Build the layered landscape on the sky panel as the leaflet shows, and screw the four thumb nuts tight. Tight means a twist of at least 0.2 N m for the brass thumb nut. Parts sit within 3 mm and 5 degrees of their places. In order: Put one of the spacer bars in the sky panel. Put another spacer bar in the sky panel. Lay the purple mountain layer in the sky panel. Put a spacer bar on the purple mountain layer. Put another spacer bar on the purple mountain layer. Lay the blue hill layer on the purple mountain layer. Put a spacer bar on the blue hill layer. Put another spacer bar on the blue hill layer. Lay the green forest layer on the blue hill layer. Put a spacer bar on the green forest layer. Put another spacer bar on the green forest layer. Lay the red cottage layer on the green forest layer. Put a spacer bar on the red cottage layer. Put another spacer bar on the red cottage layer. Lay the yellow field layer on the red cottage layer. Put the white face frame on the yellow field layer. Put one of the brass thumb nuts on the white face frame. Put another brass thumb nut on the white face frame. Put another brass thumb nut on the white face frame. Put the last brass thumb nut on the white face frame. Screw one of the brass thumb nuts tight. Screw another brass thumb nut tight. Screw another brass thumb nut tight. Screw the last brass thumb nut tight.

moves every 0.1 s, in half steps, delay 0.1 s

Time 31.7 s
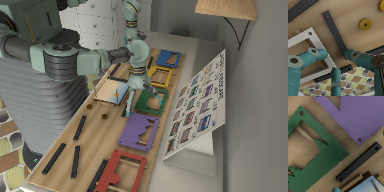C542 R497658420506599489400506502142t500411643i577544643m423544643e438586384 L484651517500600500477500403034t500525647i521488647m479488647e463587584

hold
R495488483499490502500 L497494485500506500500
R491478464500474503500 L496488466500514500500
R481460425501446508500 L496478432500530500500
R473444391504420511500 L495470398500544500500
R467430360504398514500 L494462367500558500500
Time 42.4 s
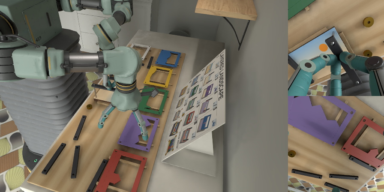C542 R486636371500600500471500404142t500411643i577544643m423544643e416569360 L465643429500600500471500404003t500516646i505497646m495496646e474584499

L497504503
hold
hold
hold
L499518502
L499538502
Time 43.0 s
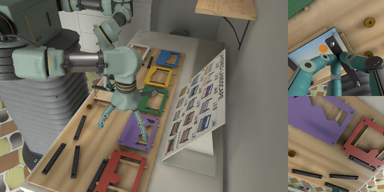C542 R486636371500600500471500404142t500411643i577544643m423544643e416569360 L465644429500600500471500404003t500516646i505497646m495496646e474584499

L499564502
L499574502
L497568503
L497552503
L497530503
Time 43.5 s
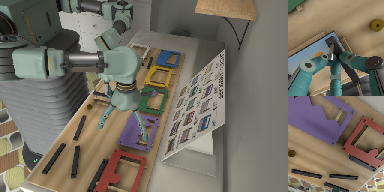C542 R486636371500600500471500404142t500411643i577544643m423544643e416569360 L465656429500600500471500404003t500516646i505497646m495496646e474593499

hold
hold
hold
hold
R504508511 Lt500477486i474516476m526516477
R511522522 L499500502t500489493i489507489m511507489
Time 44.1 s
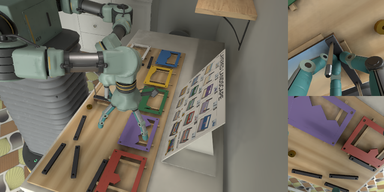C542 R486636371500600500471500404142t500411643i577544643m423544643e416569360 L465659429500600500471500404003t500516646i505496646m495496646e474594499

R523548542 Lt500502499i508496499m492496499
R535570559 Lt500507501i515492501m485492501
R541588570 Lt500508502
R543594574 L497496503t500509502m491495502
R540586565 L497484503
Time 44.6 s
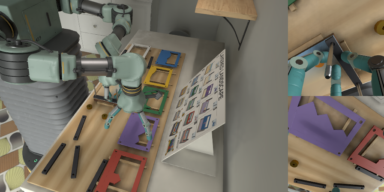C542 R492647379500600500471500404142t500411643i577544643m423544643e424577366 L465659429500600500471500404026t500522647i517490646m482489646e473594499

R532574556 L497464507500498500500t500501500
R521554540 L497434529500488500500t500498499
R513538526 L498410557500474500500e518458548
L499404597500456500500
R501508508 L498412630499440502500t500499500
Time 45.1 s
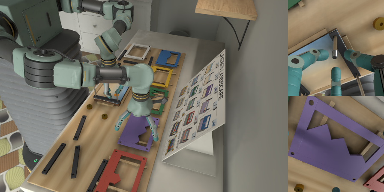C542 R497660388500600500471500404142t500411643i577544643m423544643e430584372 L465650433501600500478500402030t500524646i520488647m480488646e476588505

L499432656499430502500
L498448671500422500500
L497464678502418501500
L495476681502416501500
Re505504507 L495488684502416501500e485526678
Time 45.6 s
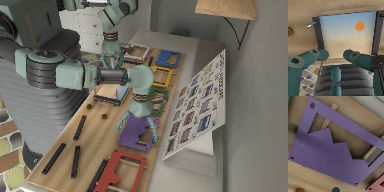C542 R498661388500600500471500404142t500411643i577544643m423544643e430585372 L465638463501600499525499403030t500523646i520488647m480488646e480586535

L495500684502416501500
L497510682502414501500
L495522681502416501500
L496534677502416501500
L495546671502420501500
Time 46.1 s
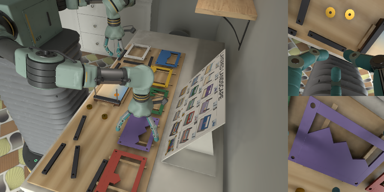C542 R498661389500600500471500404142t500411643i577544643m423544643e430584372 L465640497500600499572499431030t500523646i520488647m480488646e471592570

L495562653502428501500
L495574630500440500500
L495580591500458500500
L498578560501472498500
L499564530
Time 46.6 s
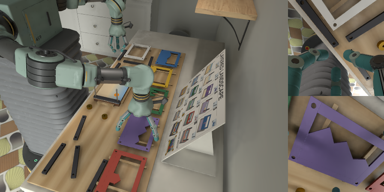C542 R498660389500600500471500404142t500411643i577544643m423544643e430585372 L465653523500600499594500467030t500523646i520488647m480488646e454599594

L497548513
L497528503
hold
hold
hold
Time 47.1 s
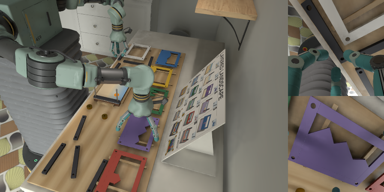C542 R498661389500600500471500404142t500411643i577544643m423544643e430585373 L465661526500600499596500471030t500523646i520488647m480488646e452602595

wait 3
R497498497 L497496497
R495498496 L498496496
hold
L498498496
hold
hold
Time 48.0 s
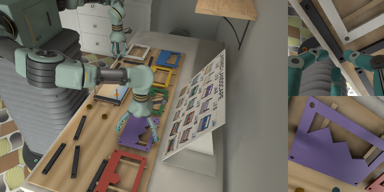C542 R497661388500600500471500404142t500411643i577544643m423544643e430585372 L465661525500600499596499471030t500523646i520488647m480488646e453602595

hold
R498508499
R500516500
R500522500
R499520502
R497514500
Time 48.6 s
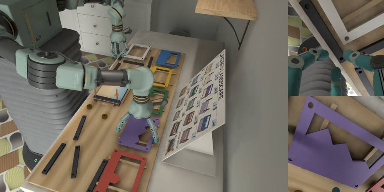C542 R498663388500600500471500404142t500411643i577544643m423544643e431586373 L465661525500600499596499471030t500523646i520488647m480488646e453602595

hold
hold
hold
hold
Rt500511504i493496504m507496504
Rt500514504i490494504m510494504
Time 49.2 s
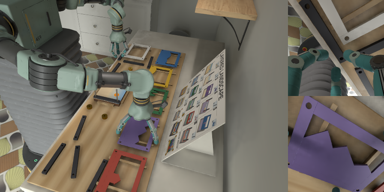C542 R498665388500600500471500404142t500414644i575543644m425544644e431587373 L465661525500600499596499471030t500523646i520488647m480488646e453602595

R497498497i490494503m510494503
Rt500493497
Rt500492498i495498502m505498502
R497498500t500499500i489495504m511495504
Rt500509503i483492505m517491505
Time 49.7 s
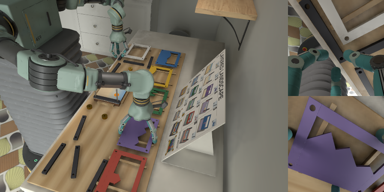C542 R498665388500600500471500404142t500416645i568538646m431538646e431587373 L465661525500600499596499471030t500523646i520488647m480488646e453602595

Rt500509503i483491505m518491505
Ri483493504
hold
Ri482494504
R497496500m518494504
R497484500
R496466502
R492432509i482495504m518495504
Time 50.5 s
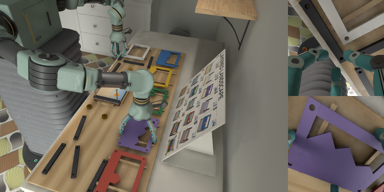C542 R498664388500600500471500404139t500421647i568535647m432536647e431586373 L465661525500600499596500471030t500523646i520488647m480488646e453602595

R484402523
R467388553
R451390586
R435406615
R426424633499500502500
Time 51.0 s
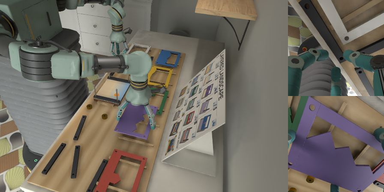C542 R493647397501600500471500404139t500421647i568536647m432536647e428574371 L465661525500600499596499471030t500523646i520488647m480488646e453602595

R420442644
R416458648
R415472650
R416482648i482496504m518496504
R421492639
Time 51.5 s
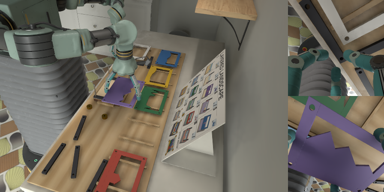C542 R479637425500600499471499404139t500421647i568536647m432536647e430567376 L465661525500600499596500471030t500523646i520488647m480488646e453602595

R427502629
R439514607i481495504
R449520585m519495504
R468524556
R479522532i481496504
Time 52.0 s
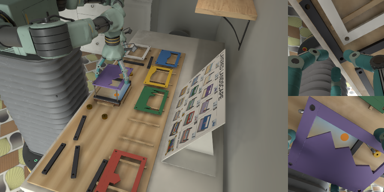C542 R467639447500600499471499404139t500421647i568536647m432536647e436568385 L465661525500600499596500471030t500523646i520488647m480488646e453602595

R489516514
Rm519496504
hold
hold
hold
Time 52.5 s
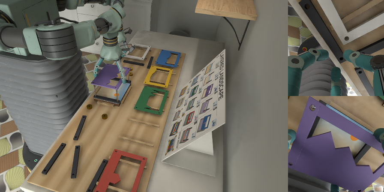C542 R465642450500600500471500404139t500421647i568536647m432536647e437570387 L465661525500600499596499471030t500523646i520488647m480488646e453602595

R497498500
R499500502i481496504 L497504500500498500500
R499502502t500503501 L498508499
R500506500 L498512499
R498508499 L497512497
R498510499 L496514499
R497510500 L496512499
